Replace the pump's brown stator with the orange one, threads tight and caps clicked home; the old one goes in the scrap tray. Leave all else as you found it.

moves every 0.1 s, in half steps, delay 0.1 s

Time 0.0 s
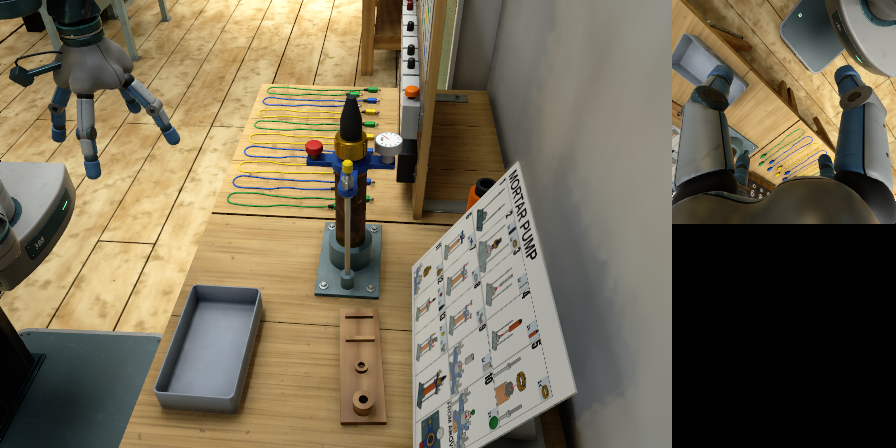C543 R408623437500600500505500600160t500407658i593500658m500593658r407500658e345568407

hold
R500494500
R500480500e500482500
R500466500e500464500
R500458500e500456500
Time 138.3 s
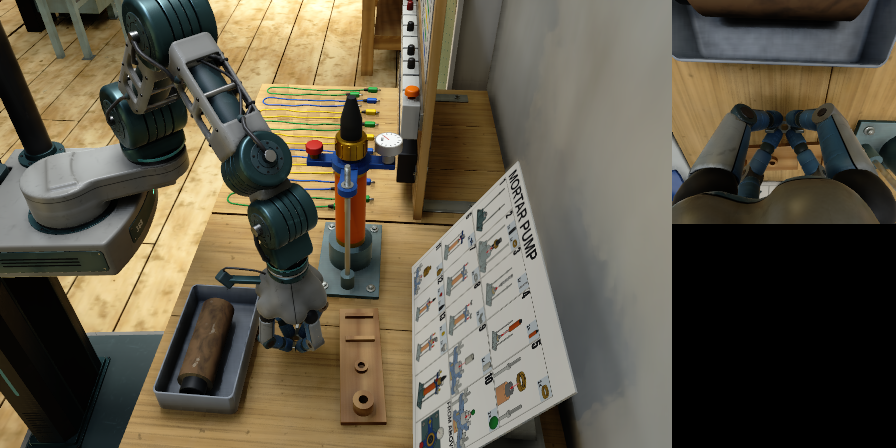C543 R481685386500600500574500567014t500484656i517500656m500517657r484500656e443574427

R524404534500492500500
R524404536502492500500
R525404538502492500500
R526404536502492502500
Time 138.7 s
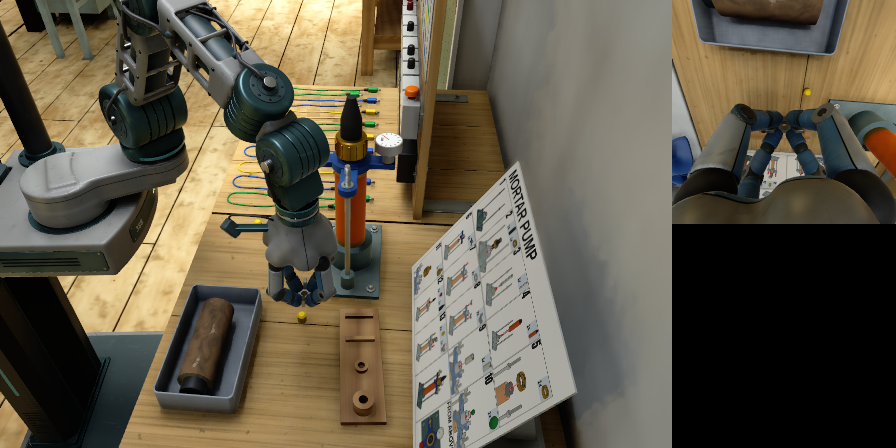C543 R485664393500600499570500571014t500484656i517500656m500517657r484500656e438567437

R525406538502492502500
R525406538500492500500
R525406540500492500500
R527408542502490500500
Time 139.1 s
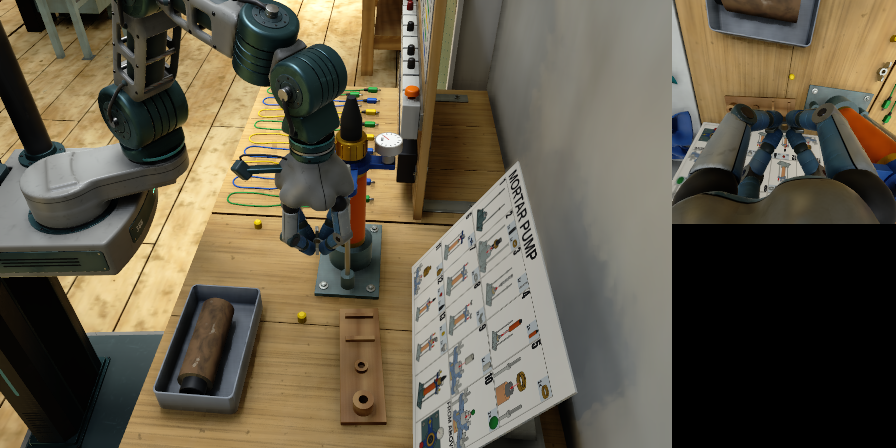C543 R491641402500600499565500576014t500484656i517500656m500517657r484500656e434563445

R529416548502492500500
R530428556502492500500
R531450568
R531472568500496502500e514506527
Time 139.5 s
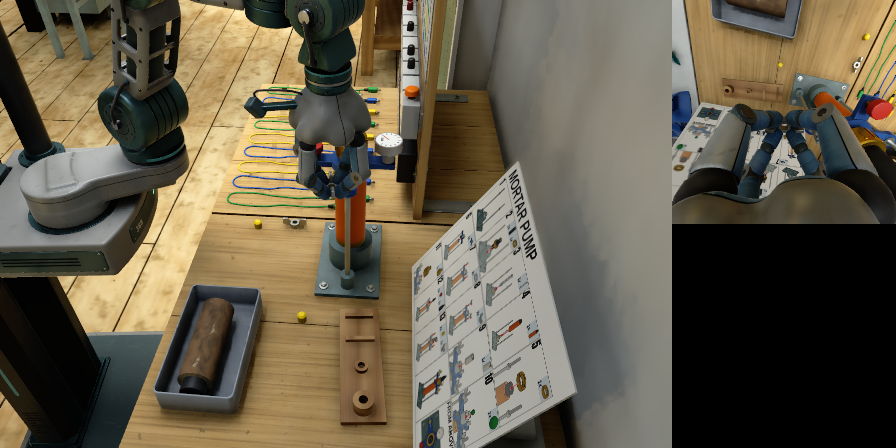C543 R497624413501600500561500580014t500484656i517500656m500517657r484500656e434563448

R522494554
R514508535
R507508515
hold
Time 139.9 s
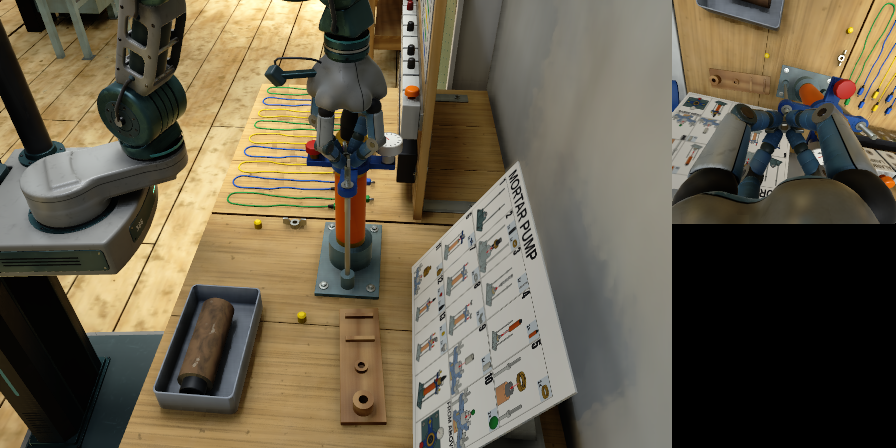C543 R501623423500600500560501580014t500484656i517500656m500517657r484500656e436563452

hold
hold
R500510498
R500520500
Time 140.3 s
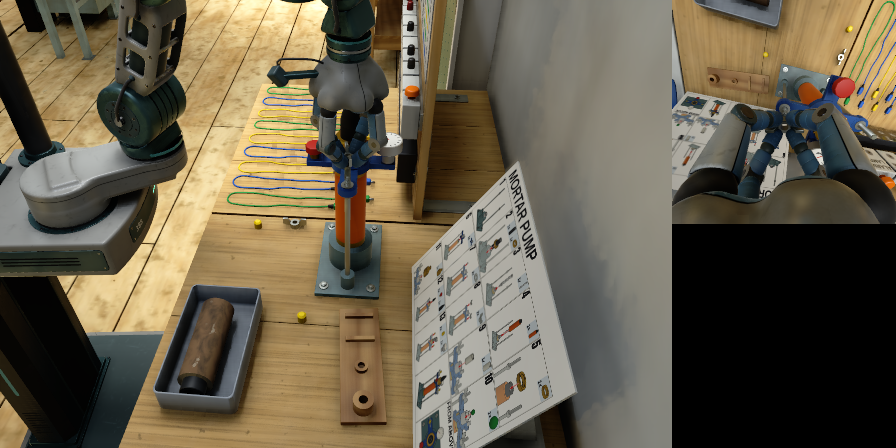C543 R502623423500600500560501580014t500484656i517500656m500517657r484500656e436563452

R498524500
R498524500
R500526500
R500526500
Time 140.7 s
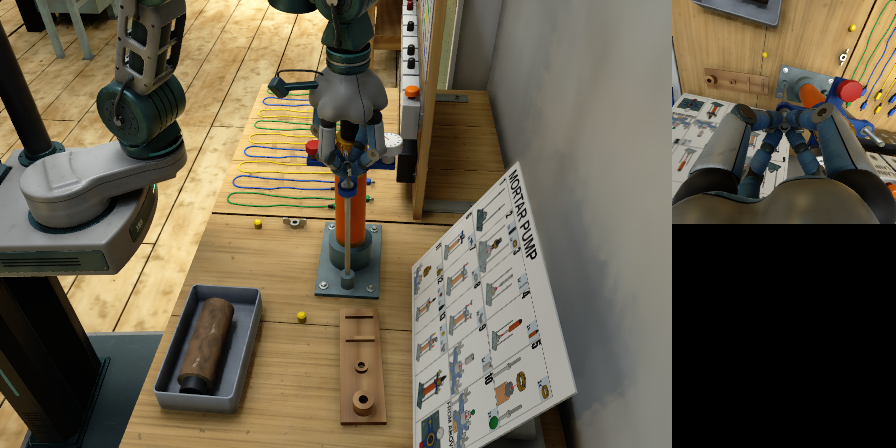C543 R501629423500600500560501580014t500485656i517500657m500517657r484500656e436564452

R500522500
R500518498500502498500
R500510498500516498500
R500504498500532500500
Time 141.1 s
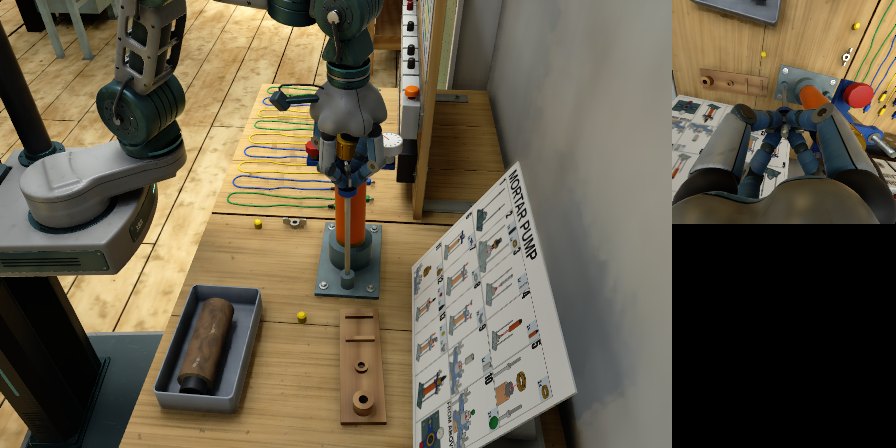C543 R501633423500600500561500579013t500485656i517500657m500517657r484500656e436564453

R500504498500540500500
R500504500500540500500
R500504500500540500500
R500504500500538502500
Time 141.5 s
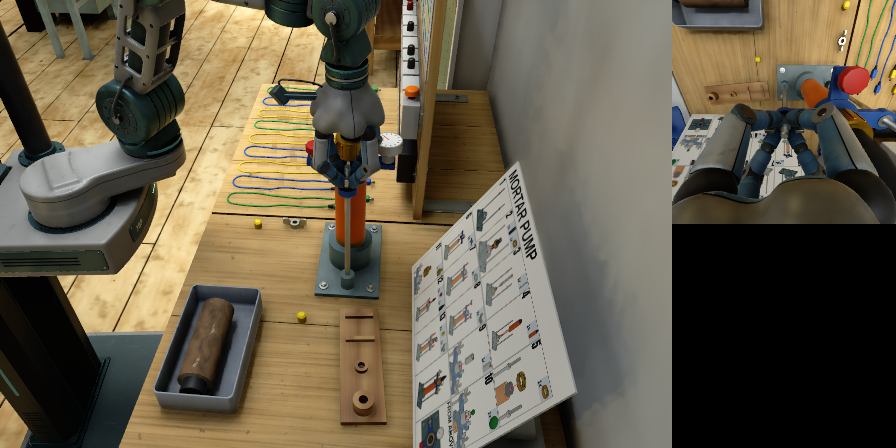C543 R501633423500600500580500560013t500485656i517500657m500517657r484500656e436564453

R500504498500526500500
hold
hold
hold
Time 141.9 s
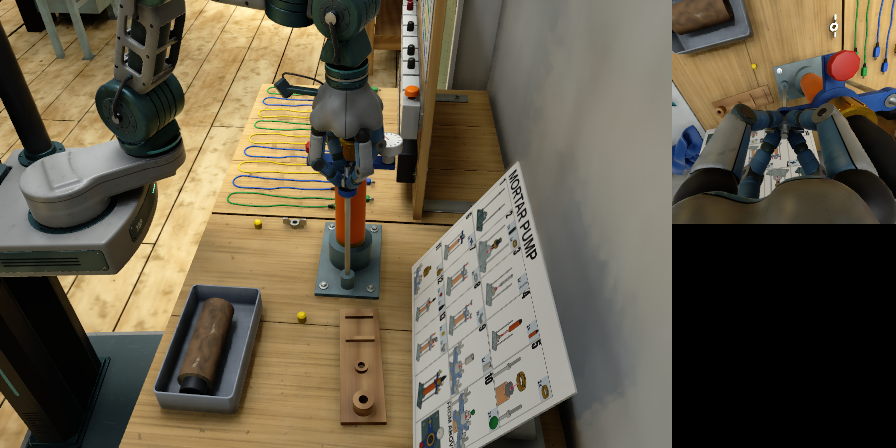C543 R501633423501600500588500547013t500485656i517500657m500517657r484500656e436564453

R500500500
hold
hold
hold
R500500500
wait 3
Rt500508496i486500493m500485492r514500493
R500502500t500502499i496500498m500496498r504500498
R502504500t500499500i501500500m500501500r499500500
Rt500497500i503500500m500503500r497500500
Rt500496500i504500500m500504500r496500500
hold
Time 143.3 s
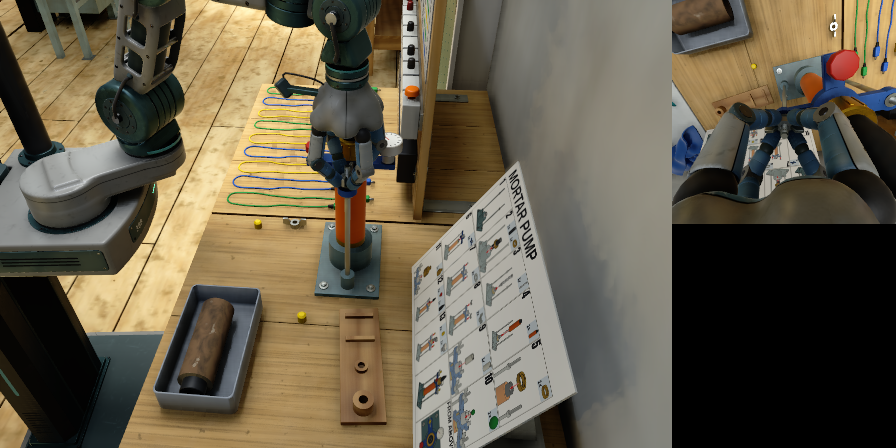C543 R502634423500600500588500547020t500481657i520500657m500520657r481500657e436564453

hold
Rt500498500r498500500
R498500500t500492500i507500500m500507500r492500500
R494500498
R490498493t500493501i507500501m500507501r493500501
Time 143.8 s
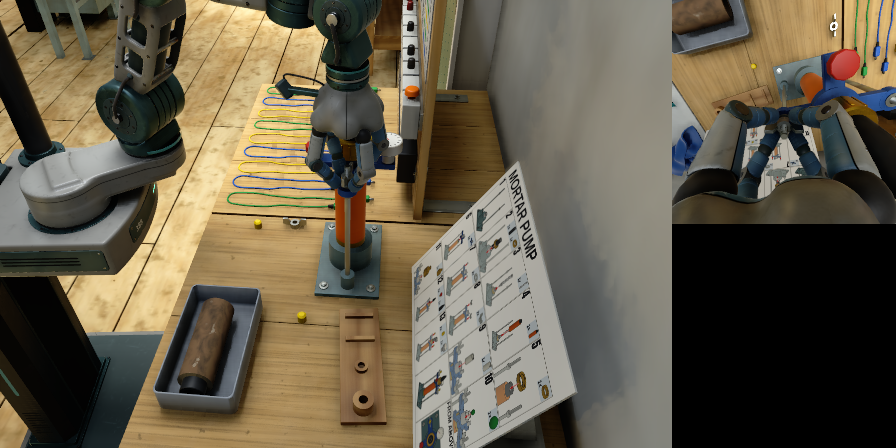C543 R501634423500600500588500547031t500475657i525500657m500525657r475500657e435564453

R488498493t500492501i509500501m500508501r492500501
R488498493t500493500i508500500m500508500r492500500
R488498493t500490500i511500500m500510500r489500500
R488498493t500495500i505500500m500506500r494500500
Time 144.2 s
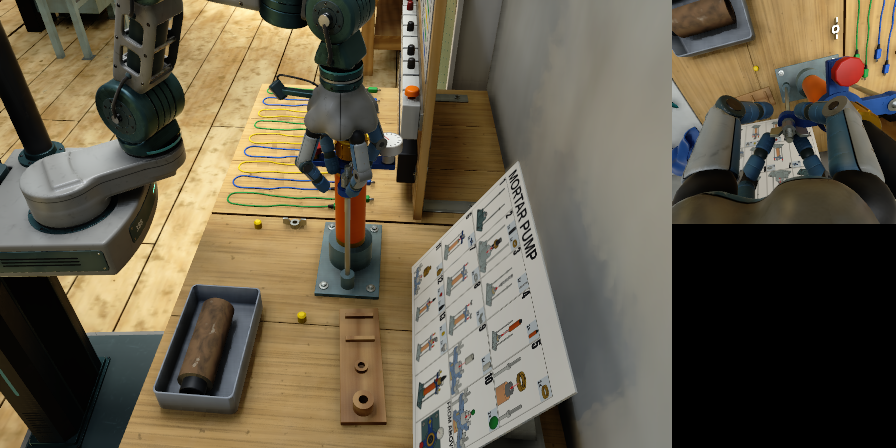C543 R499633422501600500588500547050t500465657i534500657m500534658r466500657e434563453

R488498493t500490500i510500500m500511500r490500500
R488498493t500494500i506500500m500507500r494500500
R488498493t500489500i512500500m500512500r488500500
R488498493t500495500i506500500m500506500r494500500
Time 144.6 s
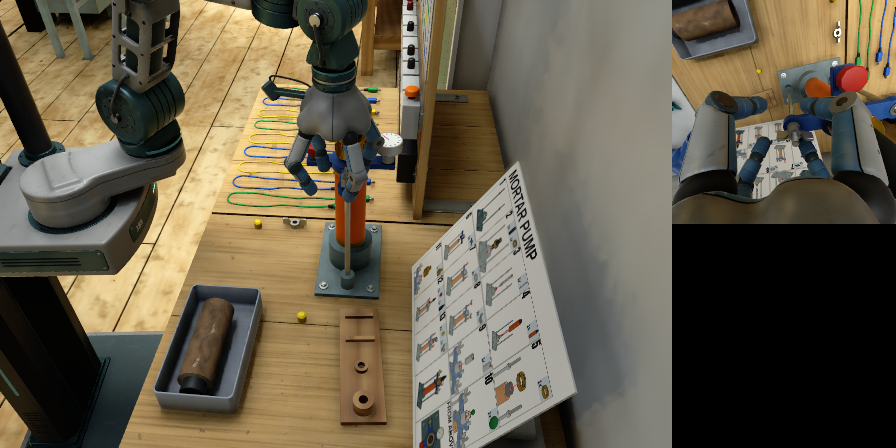C543 R496633420501600500588500547070t500455658i544500658m500544658r456500658e432562453

R488498493t500489500i512500500m500512500r488500500
R488498493t500495500i506500500m500506500r494500500
R491498487t500488500i513500500m500512500r487500500
R491498481t500494500i506500500m500506500r494500500
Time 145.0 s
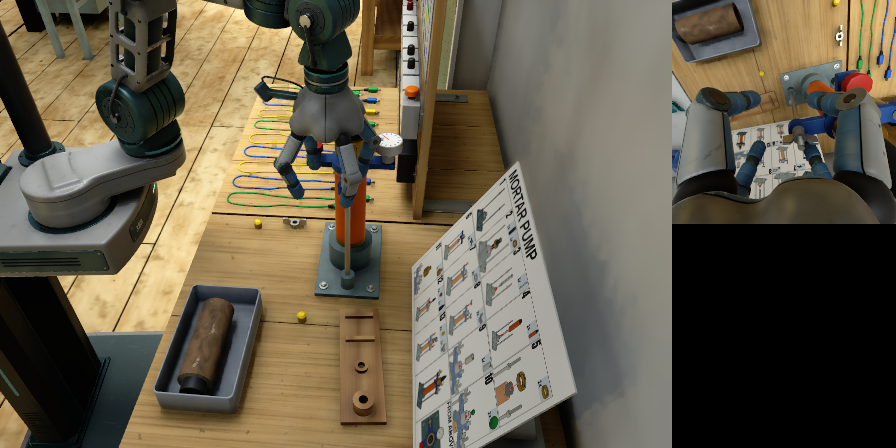C543 R494632419501600500588500547091t500445658i554500658m500555658r446500658e431562453

R490498473t500488500i513500500m500513500r487500500
R486498469t500494500i507500500m500506500r494500500
R475498462t500488500i513500500m500513500r487500500
R464498464
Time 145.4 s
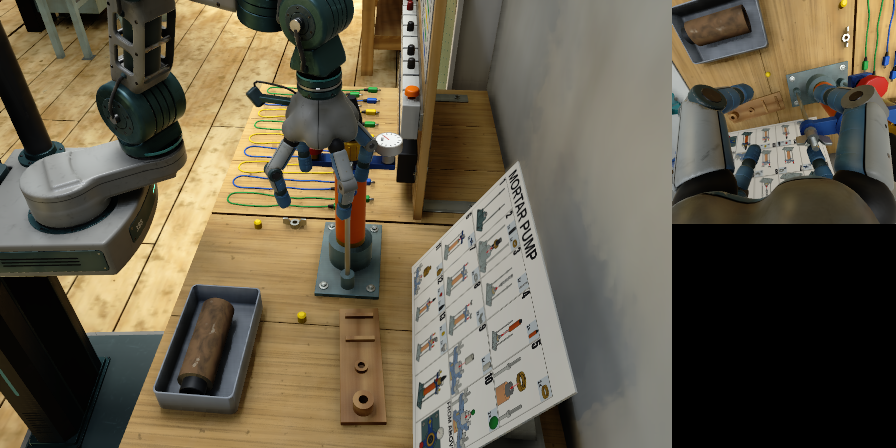C543 R491632413500600500588500547113t500434658i566500658m500566658r434500658e430562451

R457498477
R456500497
R461500517500500502500
R468500530m500497500
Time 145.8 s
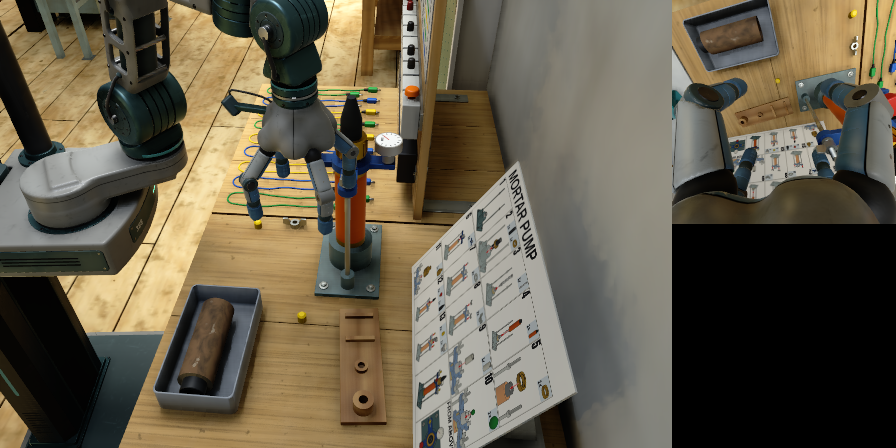C543 R484632409501600500588499547132t500426658i574500658m500577657r426500658e426560452

R485500541m500496500
R503500546
R521500542m500499500
R534502528m500502500
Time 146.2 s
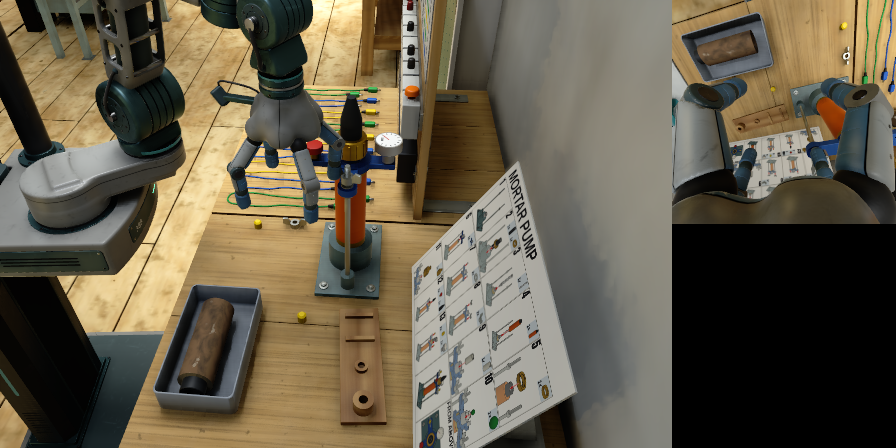C543 R480632416500600500589500546127t500426658i574500658m500572658r426500658e421559457

R543502509
R545502491m500506499
R536500472m500508499
R521500459m500508499
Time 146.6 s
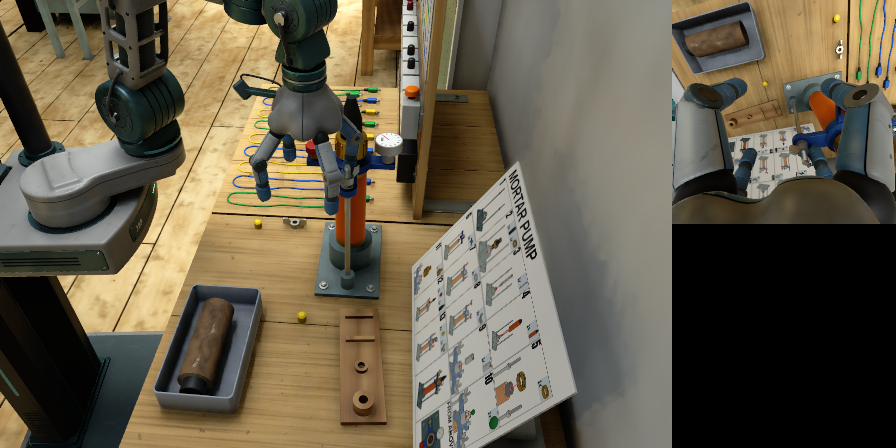C543 R489632419499600500588501547125t500426658i574500658m500570658r426500658e428561454

R501500454m500507499
R485500457
R468500470
R459500483m500497501
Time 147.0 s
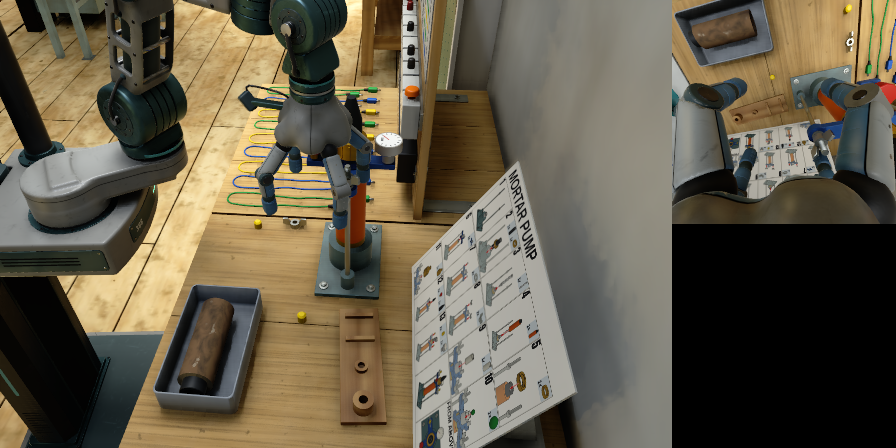C543 R489632411500600500588500547135t500426658i574500658m500580656r426500658e429561451

R458500503m500494501
R462500522m500491502
R473500536m500489502
R487500551m500489502
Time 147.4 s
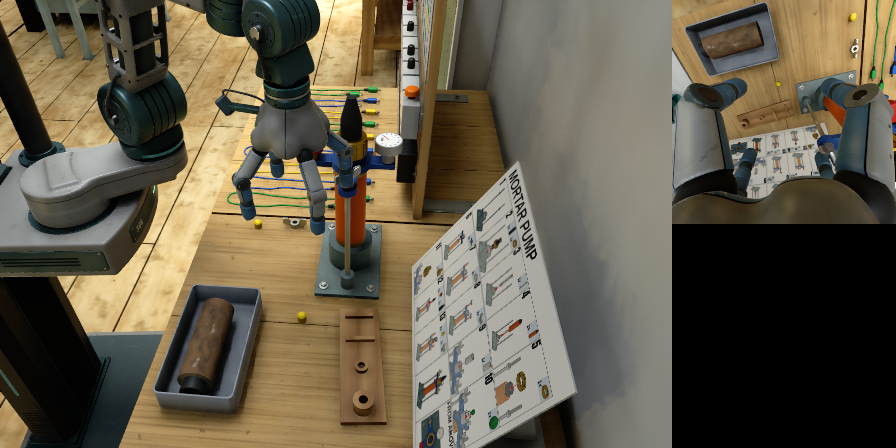C543 R481632410501600499589500545135t500426658i574500658m500580657r426500658e422559455

R511500547m500495501
R528502536m500501500
R539502519m500504499
R544502503m500506499
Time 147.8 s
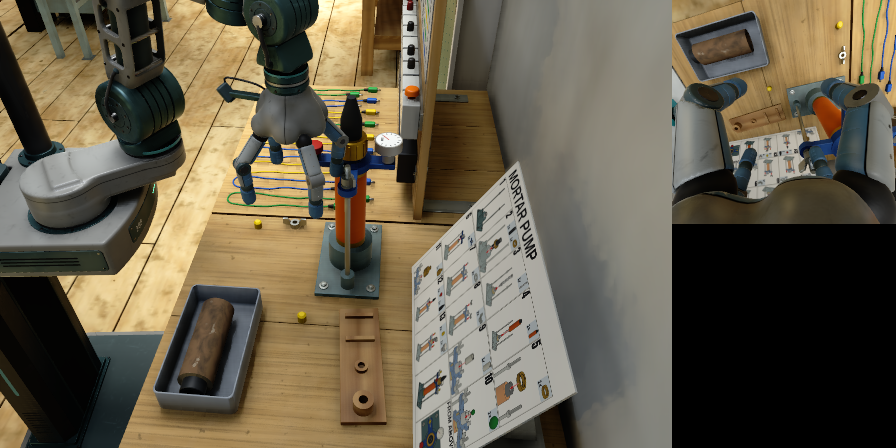C543 R482632419500600500589500546124t500426658i574500658m500569658r426500658e422559458

R541500483m500508499
R530500466m500509499
R513500457m500508499
R495500454m500505499
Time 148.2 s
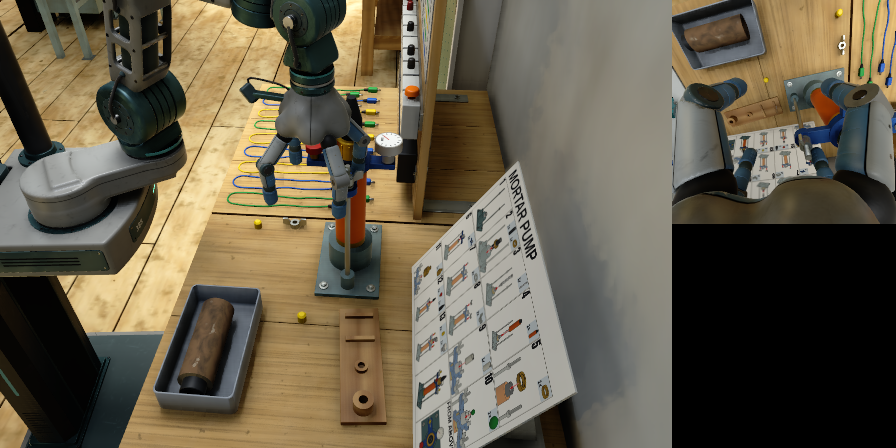C543 R490632417499600500588501548129t500426658i574500658m500574658r426500658e428561453

R479500460
R466500474m500498500
R456500493m500495501e475496518
R457500511m500493501
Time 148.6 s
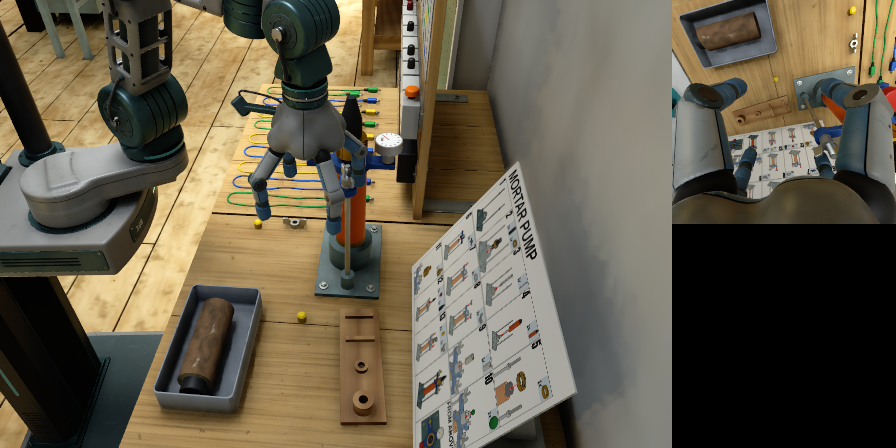C543 R485633409500600500588500547137t500426658i574500658m500582656r426500658e426560452

R466500530m500491502
R479500543m500490502
R497500550m500491502
R517500543m500496501
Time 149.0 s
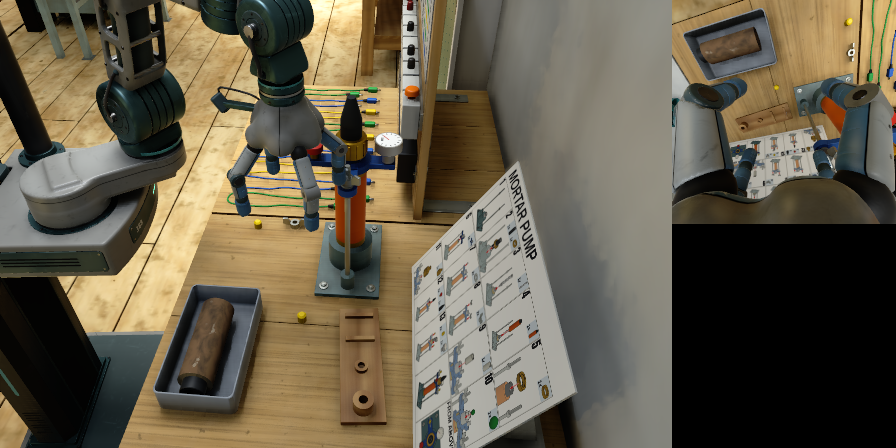C543 R480633415500600500589500546130t500426658i574500658m500575658r426500658e421559457

R534502528m500502500
R543502515m500505499
R542502495m500507499
R538500475m500509499
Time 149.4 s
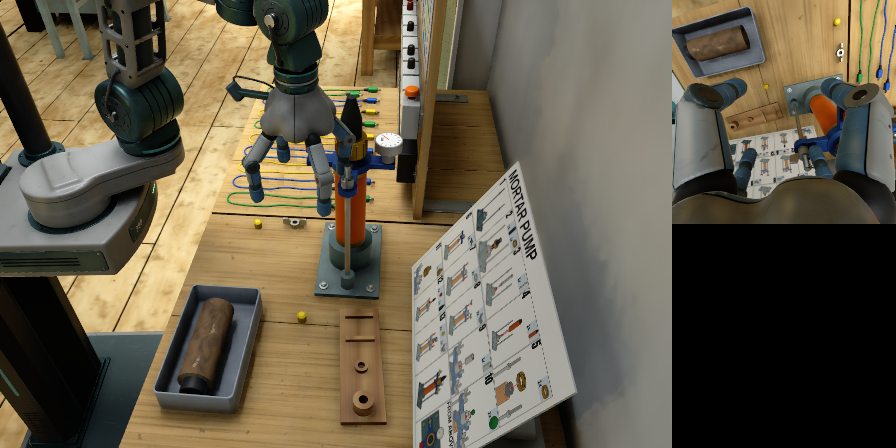C543 R485633420500600500588501547123t500426658i574500658m500568659r426500658e424560457

R523500461m500508499
R507500454m500506499
R487500457m500503499
R472500466m500500499
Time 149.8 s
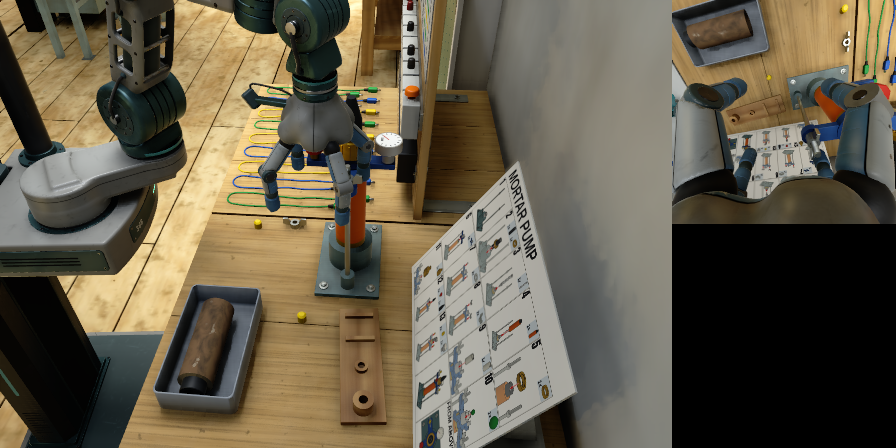C543 R490633414499600500588501547133t500426658i574500658m500578657r426500658e430562452

R461500483m500497500
R456500499m500495501
R461500517m500492501
R470498532m500491502
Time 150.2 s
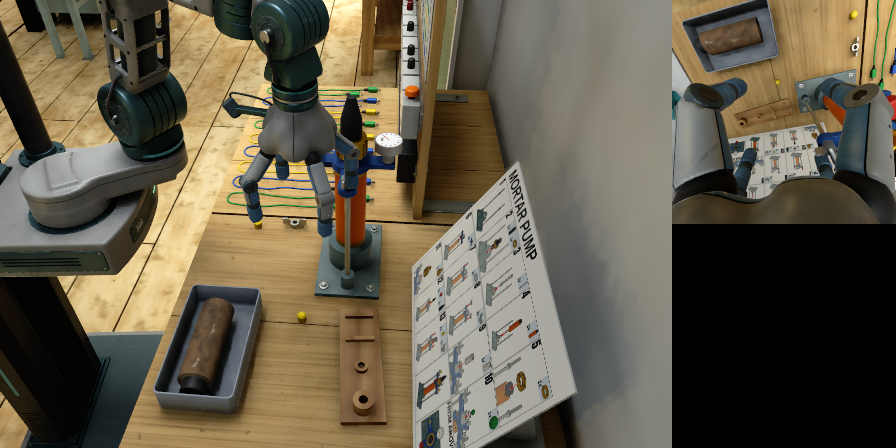C543 R482633409501600499589500546137t500426658i574500658m500582656r426500658e424560453

R487500547m500491501
R505500548
R525502540m500498500
R538502525
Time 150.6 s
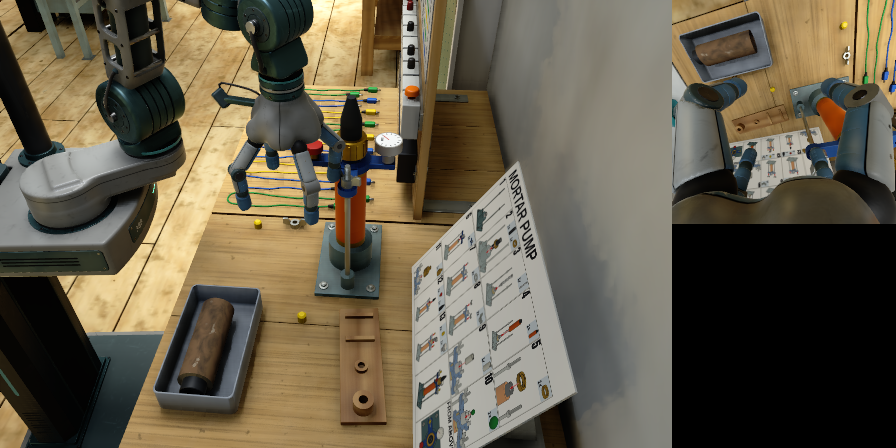C543 R481633418500600499589500546124t500426658i574500658m500569657r426500658e422559458

R544502505m500504500
R543500487m500507500
R532500470m500509500
R517502457m500509500
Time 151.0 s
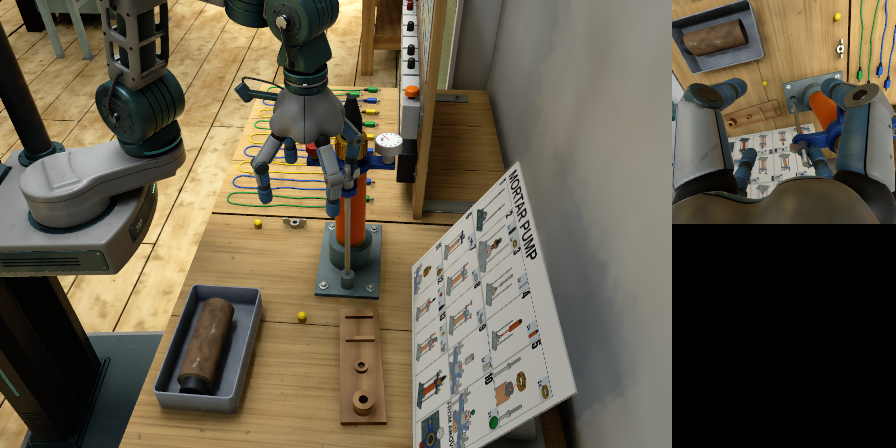C543 R488633419499600500588501547123t500426658i574500658m500568658r426500658e427561455

R499500454m500507499
R483500457
R474500470m500499500
R475500484
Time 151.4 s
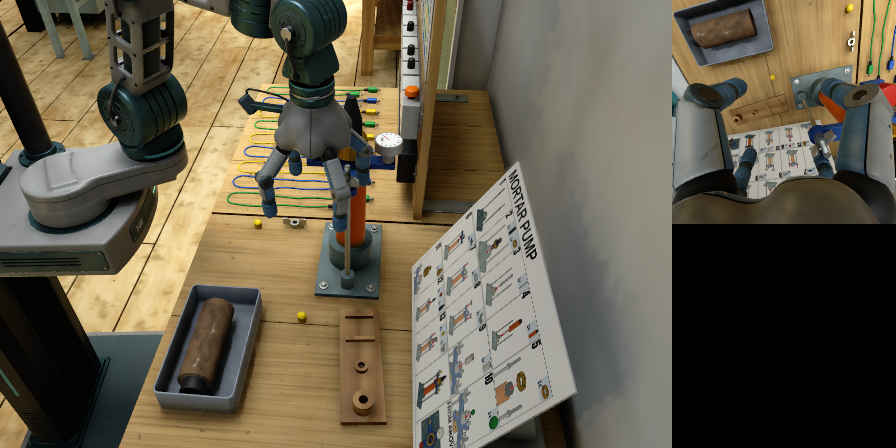C543 R489633411500600500588500547135t500426658i574500658m500580657r426500658e429561450

R484500493m500494501
Rm500492501
Rm500491501
Rm500490501
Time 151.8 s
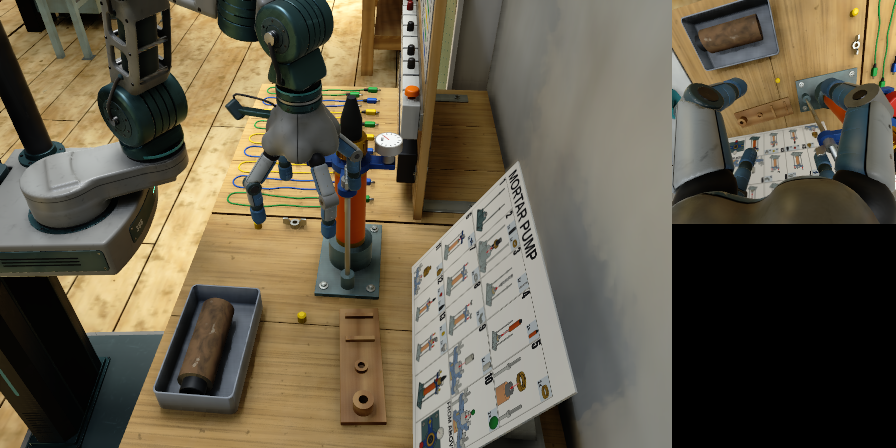C543 R486633409500600500588500547136t500426658i574500658m500581656r426500658e428561450

Rm500490502
hold
Rm500491502
Rm500491501
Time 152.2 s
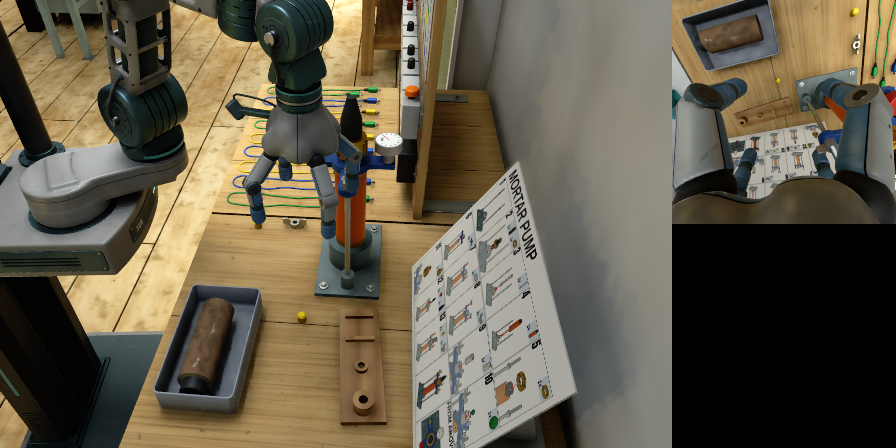C543 R486633408500600500588500547131t500426658i574500658m500576657r426500658e428561450

hold
R498500502
R494500504
R490500503
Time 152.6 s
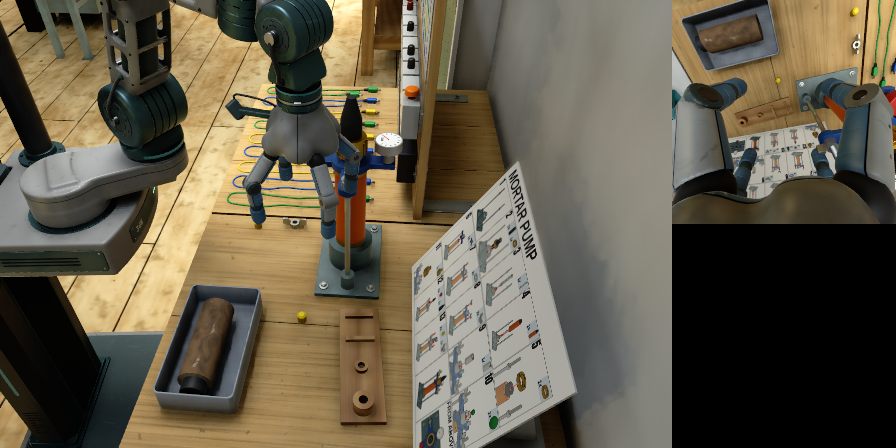C543 R486633408500600500588500547129t500426658i574500658m500574657r426500658e428561450

R486500505
R486500505
R486498505
R485500507
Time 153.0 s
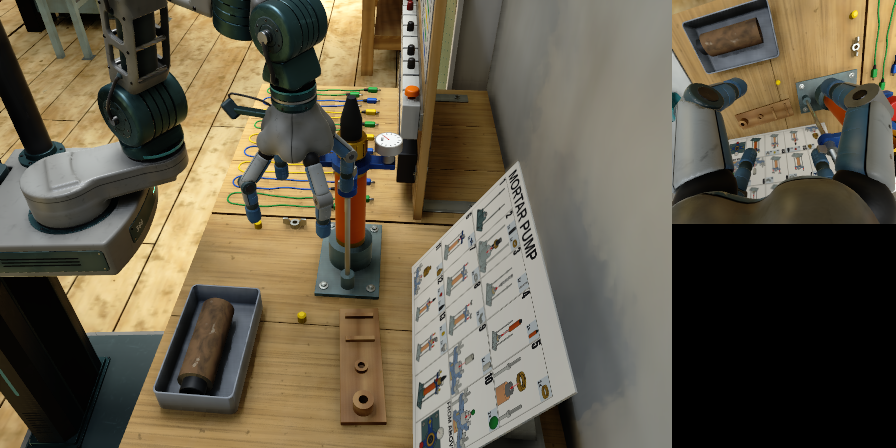C543 R484633409500600499589500546130t500426658i574500658m500575657r426500658e425560452

R485500509
R487498513
R487498515
R487500517m500489502
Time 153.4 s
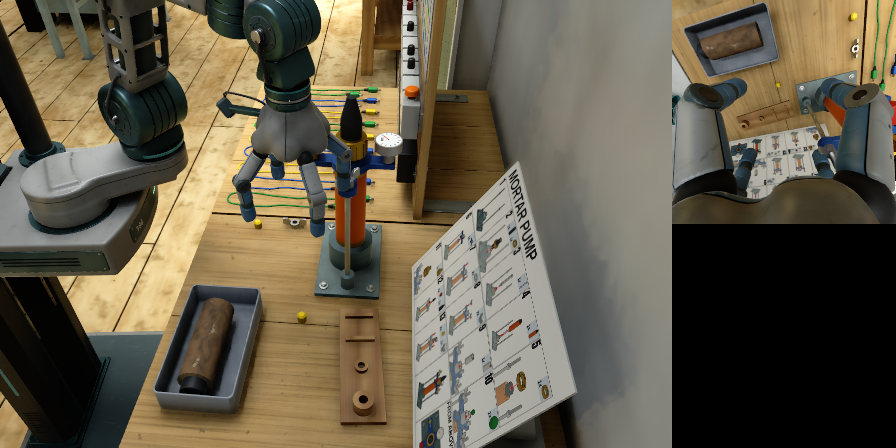C543 R482633410500600499589500545132t500426658i574500658m500577657r426500658e424560453

R487500519
R487498521m500488502
R488500523m500487501
R498498502500500500500
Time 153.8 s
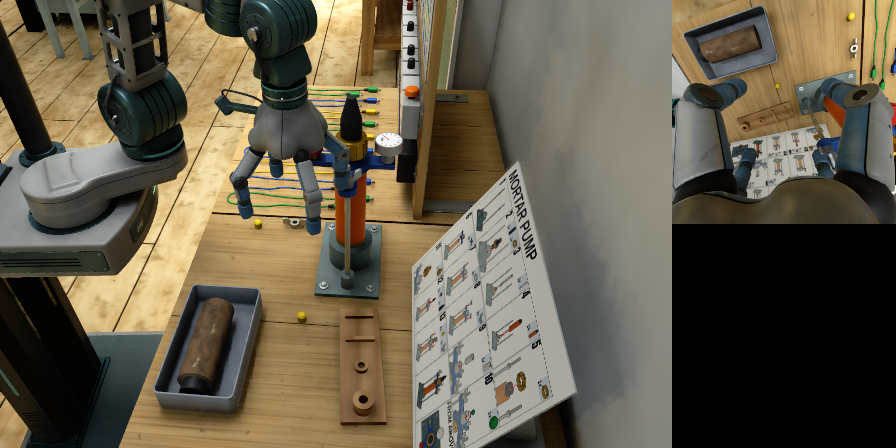C543 R481633411501600499590500543132t500426658i574500658m500577657r426500658e423560454

Rm500487501
hold
hold
R498500502m500497500
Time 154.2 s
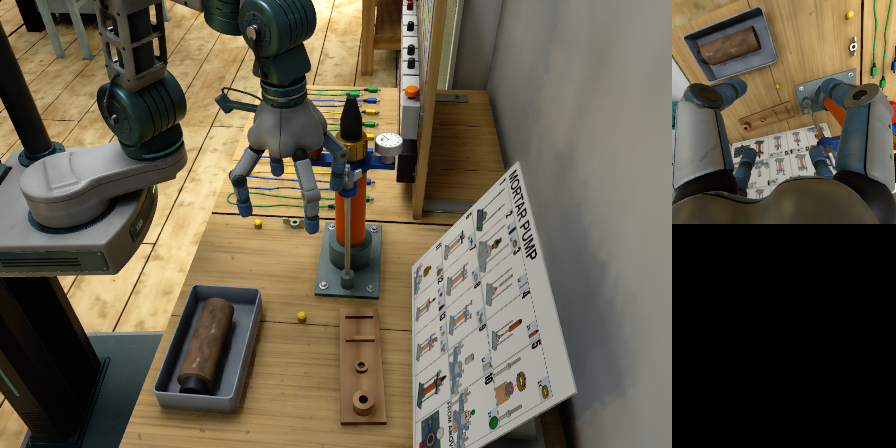C543 R481633411501600499591500541124t500426658i574500658m500569658r426500658e423560454

Rm500498500
Rm500499500
R500488500m500501500
R502472498502498502500t500503500i498500500m500495500r502500500
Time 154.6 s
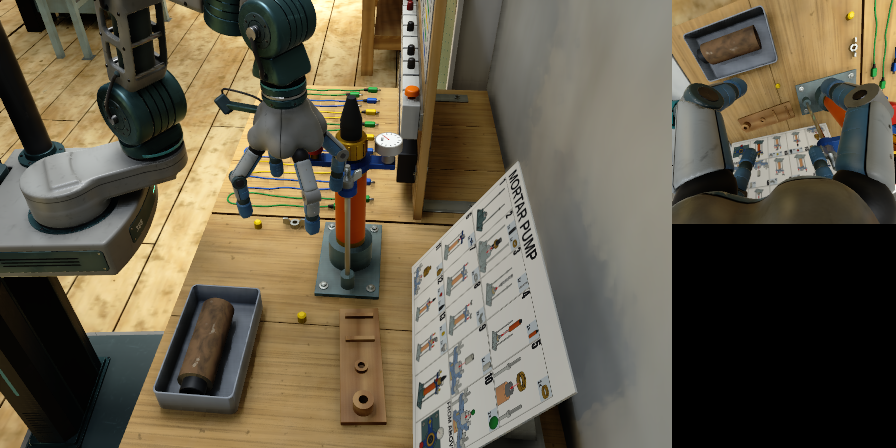C543 R481632411501600499591500542123t500426658i574500658m500568658r426500658e423560454

R502456500t500511500i489500500m500489500r511500500
R498450506502496500500t500511500
R483462521t500511500i489500500m500490500r511500500
R465486538500494500500t500511500i489500500m500489500r511500500
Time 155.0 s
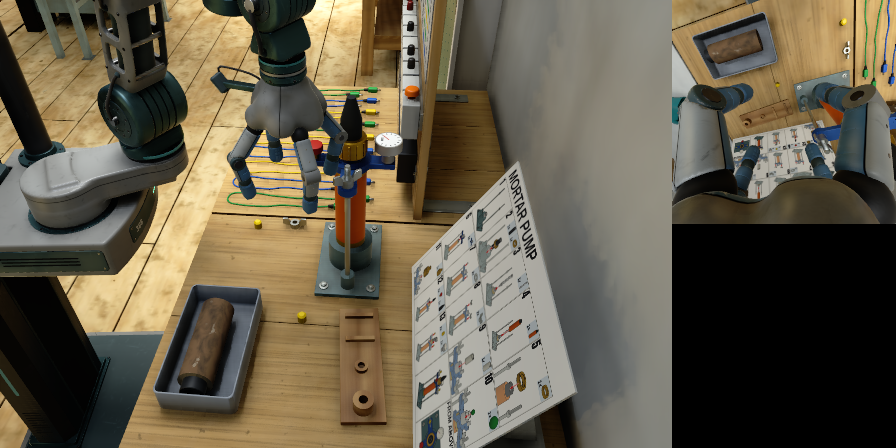C543 R481624411500600500590500543104t500436658i565500658m500559658r435500658e423559454

R454506551500492500500t500511500i489500500m500488500r511500500
R448518559500492500500t500512499i489500499m500488499r511500499
R448526559502494502500t500512499i488500499m500487499r512500499
R450530559502494502500t500512500i488500500m500487500r512500500
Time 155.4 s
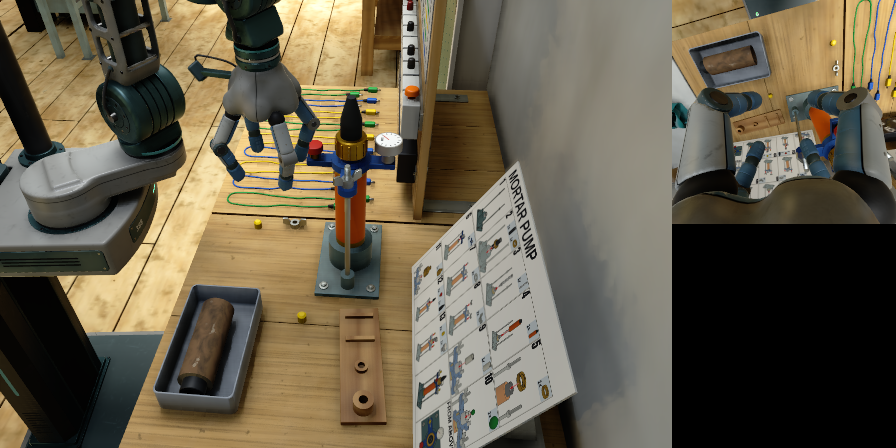C543 R471626423501600500588499548076t500451657i552500658m500545658r447500657e413558463

R458536561500492502500t500511500i488500500m500488500r512500500
R466542562500492500500t500511500i488500500m500488500r512500500
R476550561500492500500t500512500i488500500m500489500r512500500
R486556559500492502500t500511500i488500500m500494500r512500500
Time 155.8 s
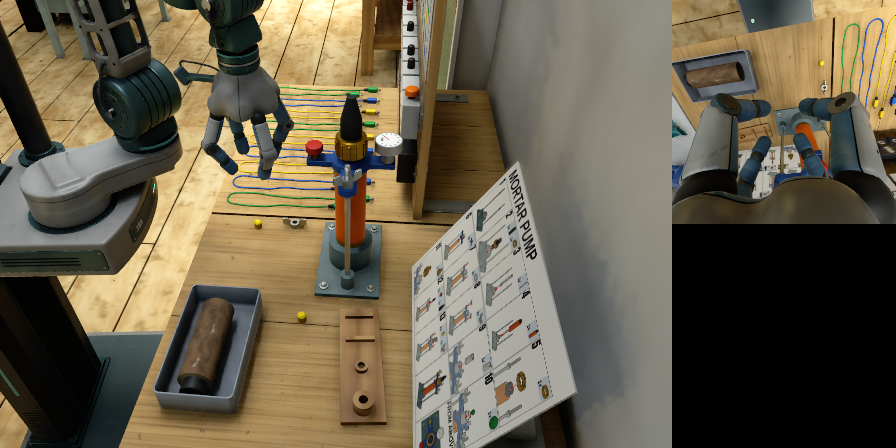C543 R462634436501600500585499553046t500465657i538500657m500531658r462500657e402559472

R498560556500492502500t500505500i489500500m500496500r512500500
R506562553500494500500t500504500i495500500r505500500
R515564549500492500500t500501500r502500500
R519564547500492500500t500504499i495500498m500493498r504500498
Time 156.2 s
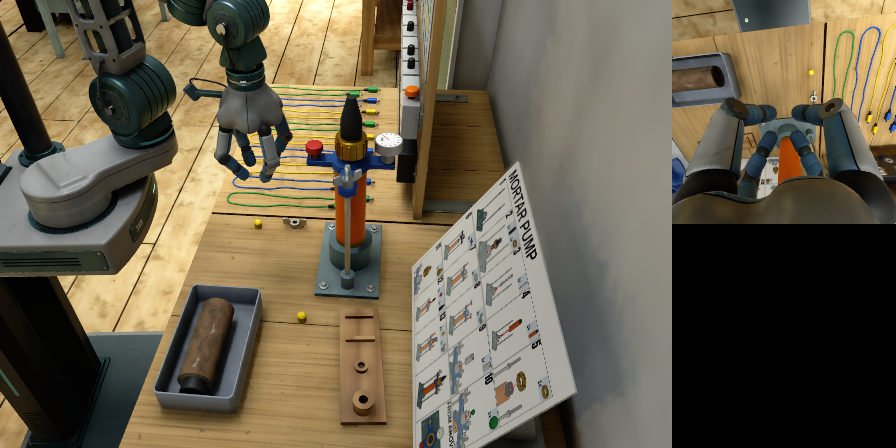C543 R463649449500600499582501558032t500474657i527500657m500525658r473500657e401558474

R523564546502492500500t500501500i498500500m500499500r502500500
R527564544502492498500t500504499i494500498m500494498r507500498
R527566544500492498500t500500501i500500501m500502501r500500501
R527566542500494498500
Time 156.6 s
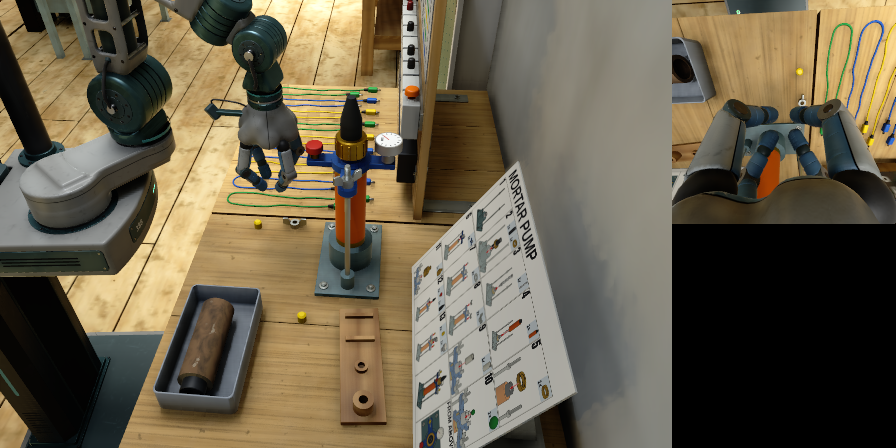C543 R468664458499600500578501563025t500477657i523500656m500521657r478500656e410559472

R529566542500494498500r498500501
R529566540m500502500
R520556529
R513544517
